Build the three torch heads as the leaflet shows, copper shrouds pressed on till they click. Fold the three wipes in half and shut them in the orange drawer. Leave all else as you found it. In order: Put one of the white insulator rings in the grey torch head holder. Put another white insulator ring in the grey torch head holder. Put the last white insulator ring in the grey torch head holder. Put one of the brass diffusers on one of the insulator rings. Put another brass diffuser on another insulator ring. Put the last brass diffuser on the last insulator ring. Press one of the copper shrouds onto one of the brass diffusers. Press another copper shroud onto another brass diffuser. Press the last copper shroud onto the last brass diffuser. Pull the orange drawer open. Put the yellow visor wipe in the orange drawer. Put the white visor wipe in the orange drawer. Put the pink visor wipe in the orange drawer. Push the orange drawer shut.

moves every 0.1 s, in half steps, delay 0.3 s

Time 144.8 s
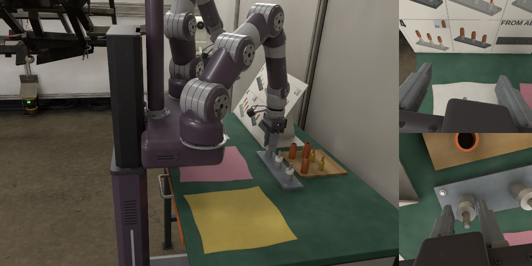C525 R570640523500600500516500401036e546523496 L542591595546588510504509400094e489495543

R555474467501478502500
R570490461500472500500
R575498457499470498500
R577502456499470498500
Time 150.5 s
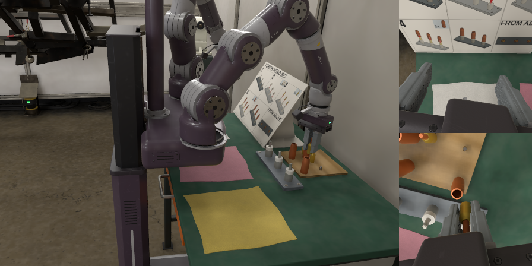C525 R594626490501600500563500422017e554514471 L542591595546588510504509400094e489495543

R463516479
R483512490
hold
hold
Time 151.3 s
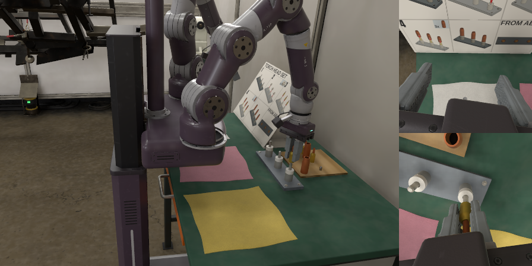C525 R578629481500600500563500422017e549510468 L542591595546588510504509400094e489495543

R502504499
R500504500
R497504500
R499504498
R499504498
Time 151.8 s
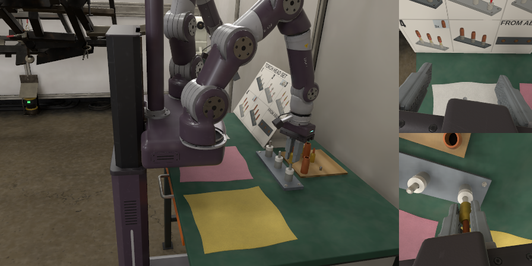C525 R579629481500600500563500422017e549510468 L542591595546588510504509400094e489495543

R499506498
R499508498
R499508498
R499510498
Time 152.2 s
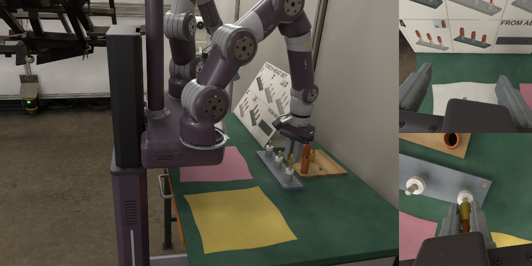C525 R579631481500600500563500422017e550511468 L542591595546588510504509400094e489495543

R500510500
R500510500
R499508498e513504505 Le498500501
R499508498
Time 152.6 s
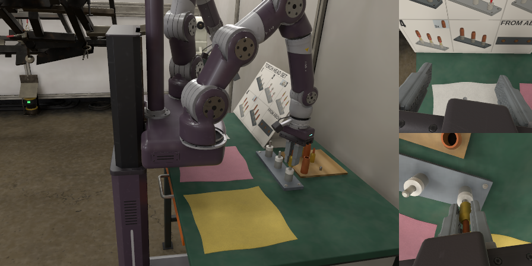C525 R579633481500600500563500422017e551512469 L542591595546588510504509400094e489495543

R499508498
R498506501
hold
R499502498
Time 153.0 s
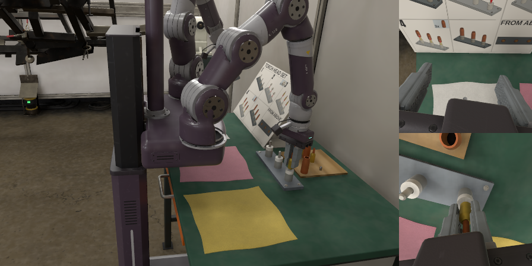C525 R579635481500600500563500422017e554514470 L542591595546588510504509400094e489495543

R499502498
hold
hold
R499502498500500500517
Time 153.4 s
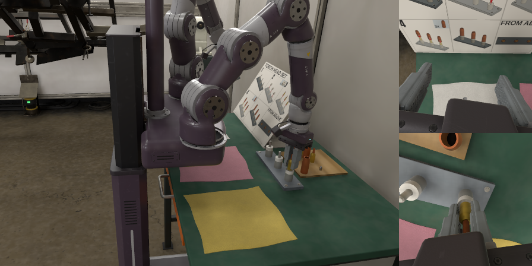C525 R579636481500600500563500422017e555514470 L542591595546588510504509400094e489495543

hold
hold
hold
hold
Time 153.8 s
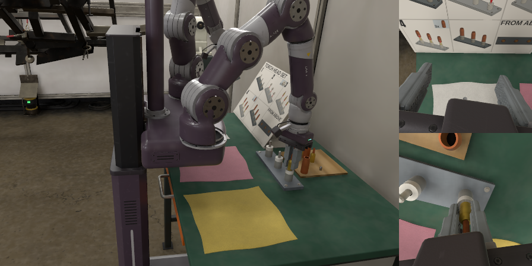C525 R579636481500600500563500422022e555514470 L542591595546588510504509400094e489495543

hold
R499476498
R499452498
R500430500
R501424504500498500500
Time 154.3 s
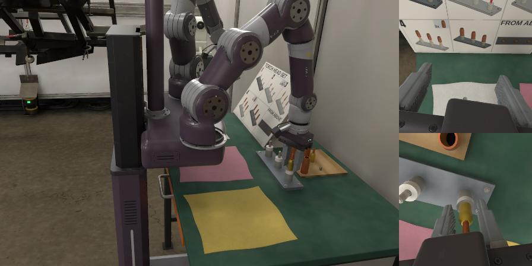C525 R579637481500600500563500422034e555515470 L542591595546588510504509400094e489495543

R513444515500486500500
R525472529500472500500
R534492535500464500500
R536498538500462500500
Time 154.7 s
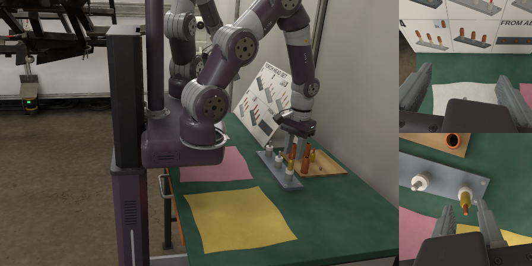C525 R579624481501600500563500423034e546507467 L542591595546588510504509400094e489495543

R536500538500462500500
R534500537500462500500
R534502537500462500500
R534506537502462499500
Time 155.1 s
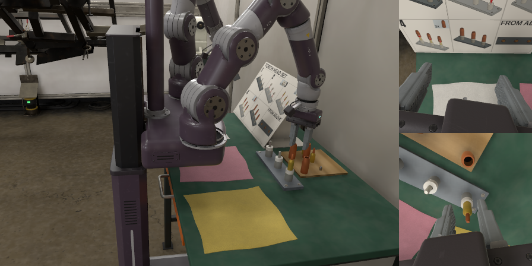C525 R586620488501600500580500439034e547508470 L542591595546588510504509400094e489495543

R535510536502462499500
R534510535502464499500
R535510536502464499500
R534510537502464499500
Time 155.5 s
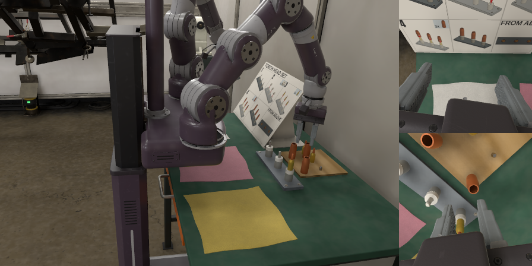C525 R593621496500600500593500464034e552513474 L542591595546588510504509400094e489495543

R532510536500462500500
R534510535502462499500
R534514535502466499500
R530520533502470499500
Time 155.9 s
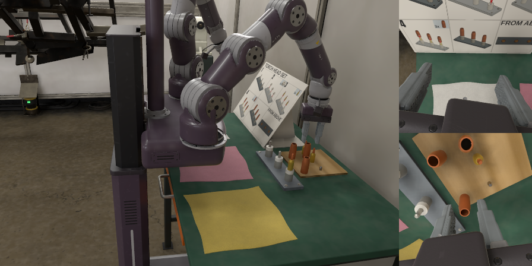C525 R600624504500600500600500490034e556519479 L542591595546588510504509400094e489495543

R523528526502482499500
R514530517500494497500
R507520507
hold
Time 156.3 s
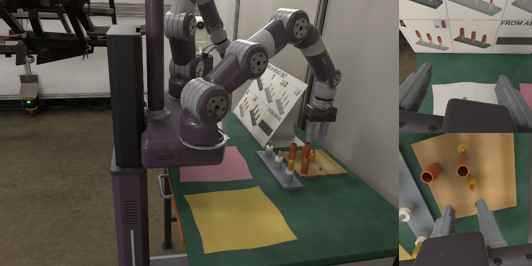C525 R608627512500600500599500516034e561527483 L542591595546588510504509400094e489495543

hold
hold
hold
R499510498501500502500
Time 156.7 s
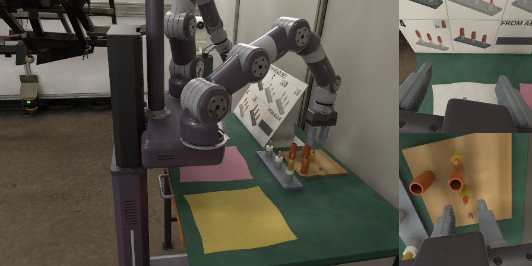C525 R610632515500600500598500519034e563532485 L542591595546588510504509400094e489495543

R500522500
R499534498
R497542500500498500500
R496548498
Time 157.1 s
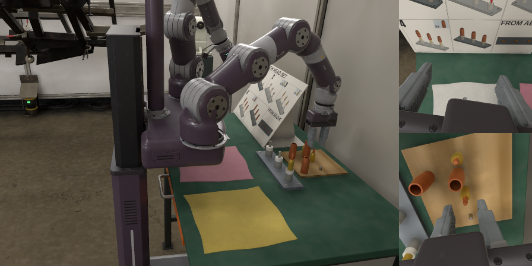C525 R610633515500600500598500519034e563532486 L542591595546588510504509400094e489495543

R497546500
R498536497
R499524498
R499512498
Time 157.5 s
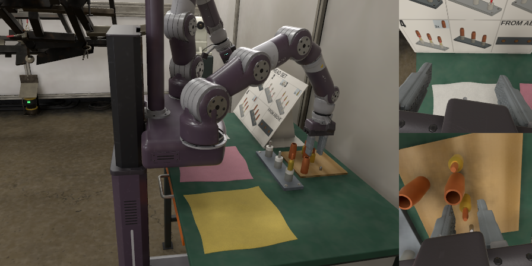C525 R610642515499600500598501520034e566538487 L542591595546588510504509400094e489495543

R499502498
hold
hold
hold
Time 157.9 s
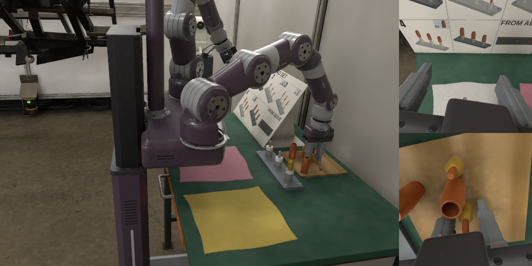C525 R610647515500600500598500520034e567542488 L542591595546588510504509400094e489495543

hold
R499498498500500500495
hold
R499498498500500500495
hold
R499498498500500500495
hold
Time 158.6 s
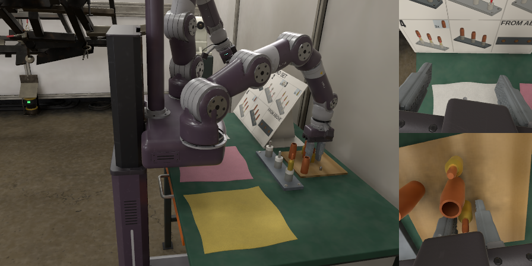C525 R610647515500600500598500520025e567542488 L542591595546588510504509400094e489495543

R499498498500500500495
hold
R497498500500500500495
hold
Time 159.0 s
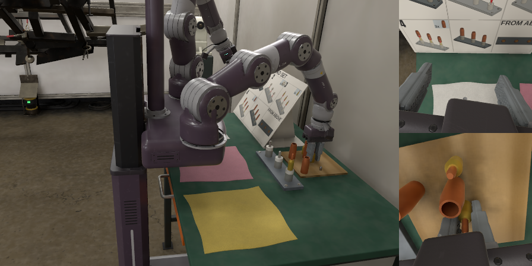C525 R610647515500600500598500520017e567542488 L542591595546588510504509400094e489495543

hold
hold
R498480497
R498460497
R499436498
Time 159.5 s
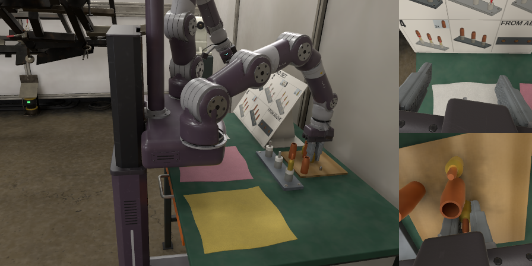C525 R610647515499600500598501520017e567542488 L542591595546588510504509400094e489495543

R499424498500502500500
R495420496
R485430493
R462454485500500500500
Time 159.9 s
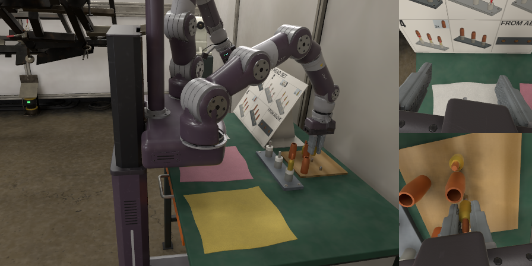C525 R610638515500600500598500519017e565537487 L542591595546588510504509400094e489495543

R440478476
R428492470
R422498469
R421498467
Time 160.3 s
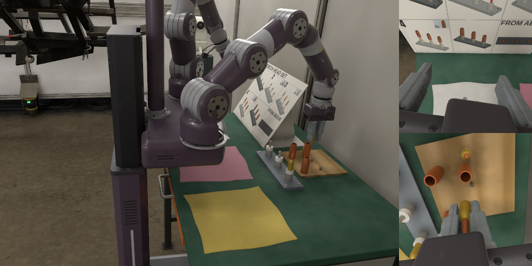C525 R605626513500600500598499519017e560526484 L542591595546588510504509400094e489495543

R421500467
R421502467
R425504470
R442510477
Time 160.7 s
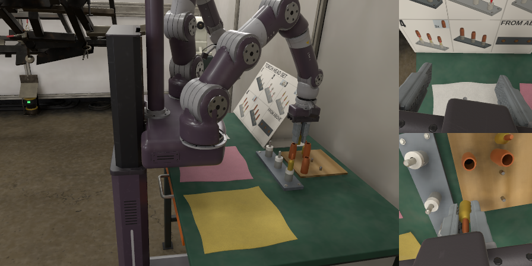C525 R589626506501600500598499519017e552517481 L542591595546588510504509400094e489495543

R462516485
R483512493
hold
hold
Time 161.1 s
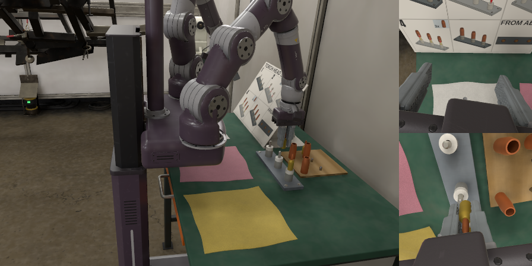C525 R576627501501600500598499519017e546511479 L542591595546588510504509400094e489495543

R499498498
hold
R499500498
R498502501
R498504501
R499504498
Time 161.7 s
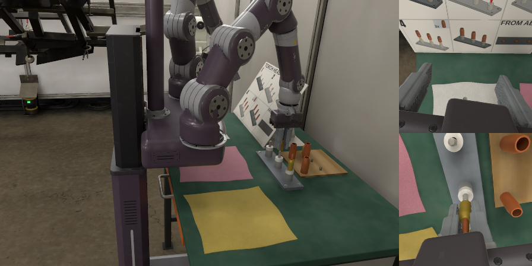C525 R574629501500600500598500519017e546512479 L542591595546588510504509400094e489495543

R499504498
R499504498
R499506498
R499506498
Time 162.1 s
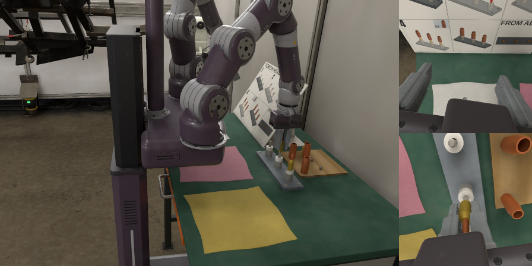C525 R574630501500600500598500519017e546512480 L542591595546588510504509400094e489495543

R499508498
R499508498
R499510498
R499510498
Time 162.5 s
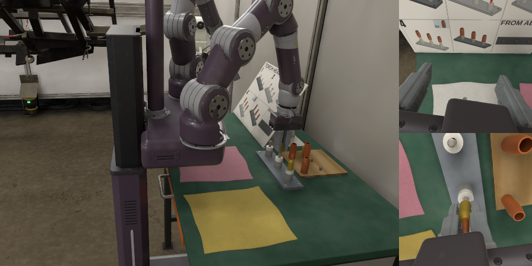C525 R574631501500600500598500519017e547513480 L542591595546588510504509400094e489495543

R499510498
R499508498
R499508498
R499506498
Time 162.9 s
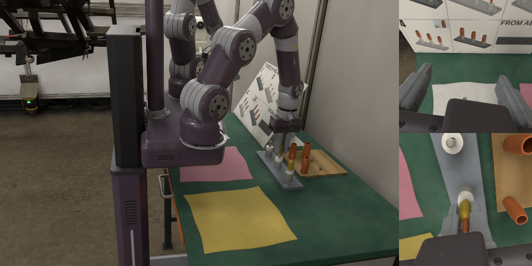C525 R574633501500600500598500519017e548515481 L542591595546588510504509400094e489495543

R499504498
R499502498
R499502498
R499502498
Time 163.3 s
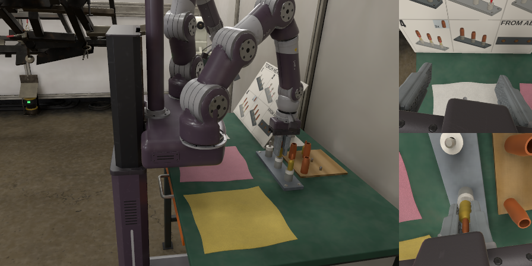C525 R574635501500600500598500519017e549516482 L542591595546588510504509400094e489495543

hold
R499500498
hold
hold
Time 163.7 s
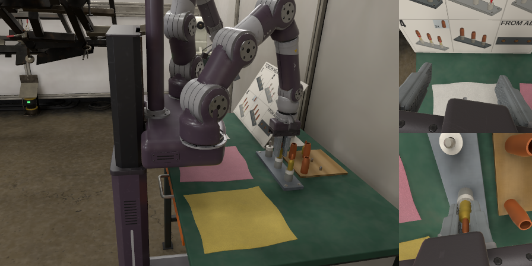C525 R574636501500600500598500519017e550517482 L542591595546588510504509400094e489495543

R499500498500500500517
hold
R499500498
hold
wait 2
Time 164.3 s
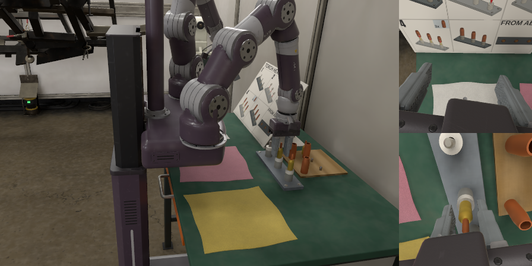C525 R574636501500600500598500519034e550517482 L542591595546588510504509400094e489495543

R499478498
R499456498
R500436500
R504428502
R520444518
R541466537500502500500
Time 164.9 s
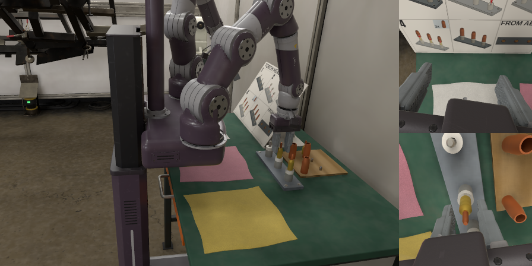C525 R574631501500600500598500519034e547514481 L542591595546588510504509400094e489495543

R556488549498504501500
R563498556500506500500
R563508558502506499500
R560514558502506499500
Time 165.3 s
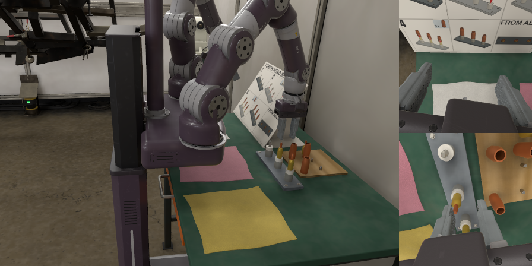C525 R580620506500600500598500518034e544510479 L542591595546588510504509400094e489495543

R559518559500508497500
R559520559500508497500
R556526556502506499500
R551530548502504499500
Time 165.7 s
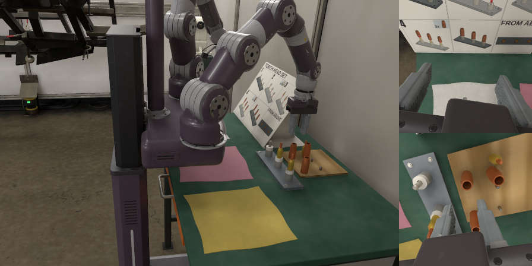C525 R592622517500600500599500514034e551518485 L542591595546588510504509400094e489495543

R537534532
R523532516502502499500
R511520505
hold
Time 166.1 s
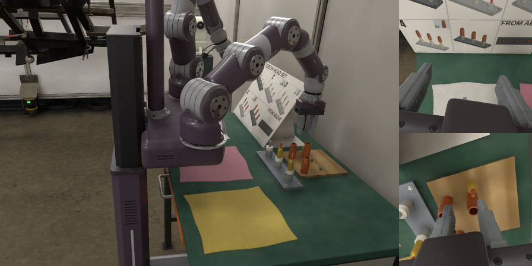C525 R604628530500600499600500509034e558532493 L542591595546588510504509400094e489495543

hold
hold
hold
R499510498
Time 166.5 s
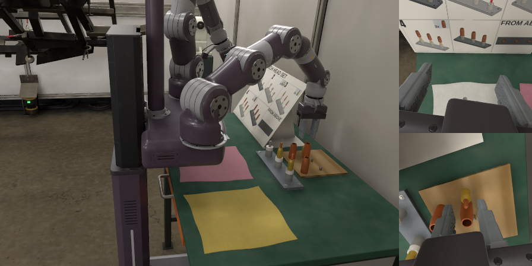C525 R607632532500600500600500509034e561538494 L542591595546588510504509400094e489495543

R499522498
R499534498502500499500
R499542498
R498546497
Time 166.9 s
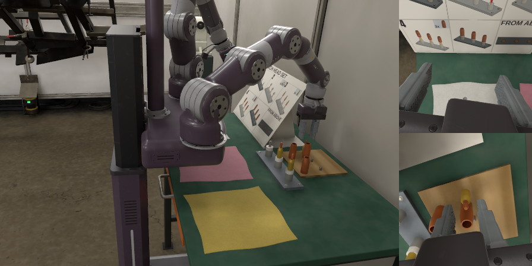C525 R607633532500600500600500509034e561539495 L542591595546588510504509400094e489495543

R498546497
R498536497
R499524498
R500510500
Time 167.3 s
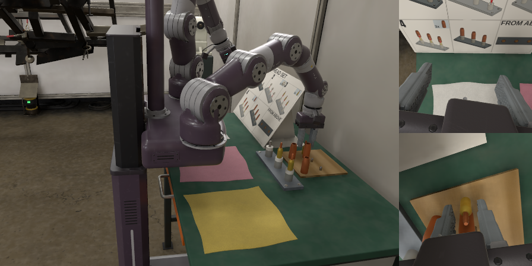C525 R607643532500600500600500509034e563544496 L542591595546588510504509400094e489495543

R499502498
hold
hold
hold
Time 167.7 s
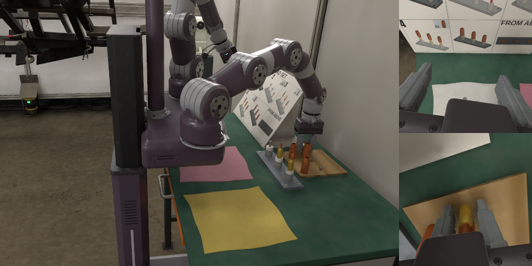C525 R607647532500600500600500509034e564548497 L542591595546588510504509400094e489495543

hold
R499498498500500500495
hold
R499498498500500500495
hold
R499498498500500500495
hold
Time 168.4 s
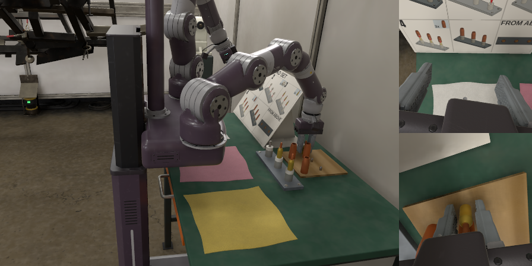C525 R607647532500600500600500509029e564548497 L542591595546588510504509400094e489495543

R498498497500500500495
hold
R499498498500500500495
hold
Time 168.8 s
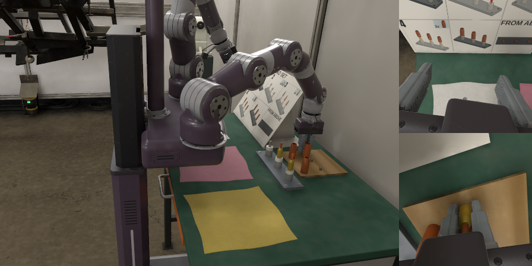C525 R607647532500600500600500509020e564548497 L542591595546588510504509400094e489495543

hold
hold
R498480497
R498458497
R499436498
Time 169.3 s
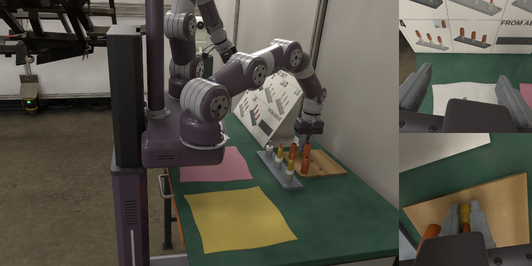C525 R607647532500600500600500509017e564548497 L542591595546588510504509400094e489495543

R497424500
R493420497500500500500
R485428496
R461454490
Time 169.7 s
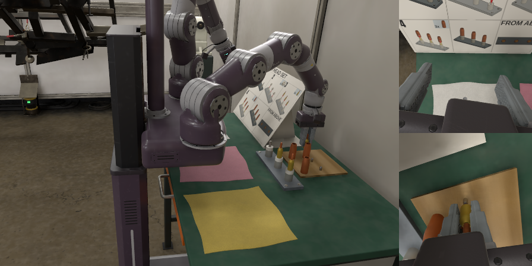C525 R607638532500600500600500509017e562543496 L542591595546588510504509400094e489495543

R438478485
R423492481
R419496481
R417498480
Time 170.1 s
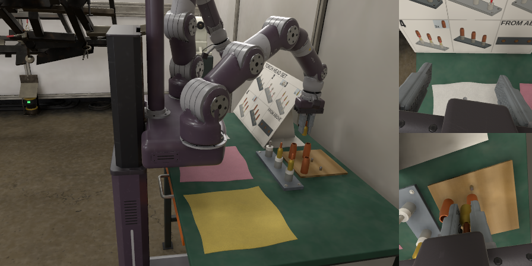C525 R601626530501600500600499509017e558532493 L542591595546588510504509400094e489495543

R417500480
R420502480
R423504481
R441510485
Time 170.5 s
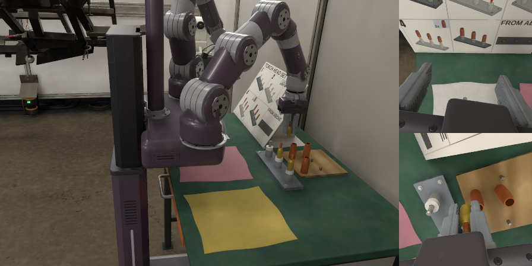C525 R585626527501600500600499509017e549522491 L542591595546588510504509400094e489495543

R460516489
R481512494
hold
R499500498
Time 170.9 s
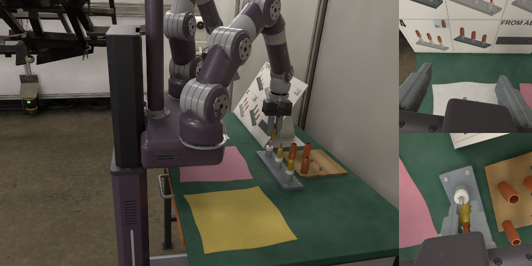C525 R571627523501600500600499509017e542516491 L542591595546588510504509400094e489495543

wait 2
R500500500
R501502502
R501504502
R500504500
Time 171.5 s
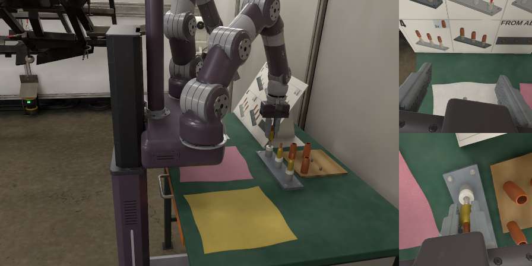C525 R570629523500600500600500509017e541516491 L542591595546588510504509400094e489495543

R499504498
R499504496
R499504496
R499504498
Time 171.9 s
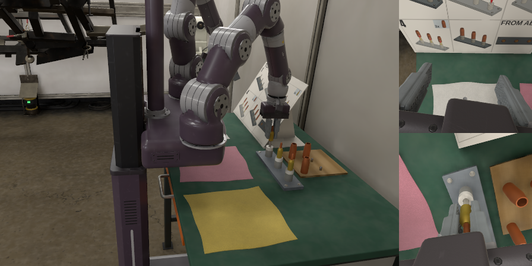C525 R570630524500600500600500509017e542517492 L542591595546588510504509400094e489495543

R499506498
R499508498
R499510498
R499510498
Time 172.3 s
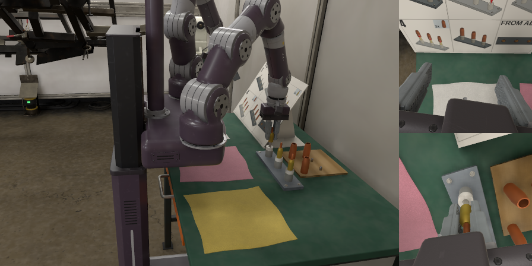C525 R570631523500600500600500509017e542518492 L542591595546588510504509400094e489495543

R499510498
R499510498
R499508498
R499506498
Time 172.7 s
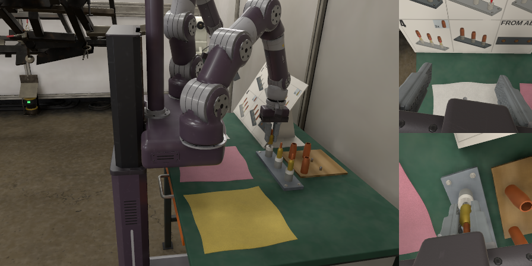C525 R570633524500600500600500509017e543519493 L542591595546588510504509400094e489495543

R499504498
R499504498
R499504498
hold
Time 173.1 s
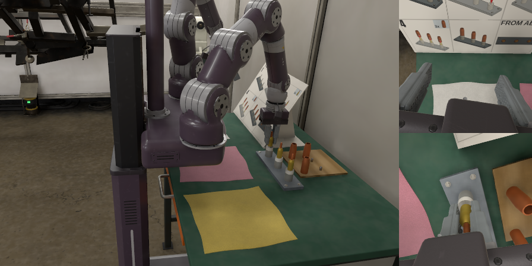C525 R570635524500600500600500509017e544521494 L542591595546588510504509400094e489495543

hold
R499502498500500500523
hold
hold
